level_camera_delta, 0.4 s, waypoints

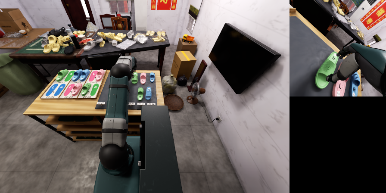R -113 648 843, 0 100 0, 2 0 100, 77, tips 15 1 124, 21 93 125, 4 93 126. Base. Head -90 50. Camera 746, 0 77 64, 100 0 0

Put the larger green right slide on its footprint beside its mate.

R505555497500500500501t500499500i500501500m500500500 B500500500
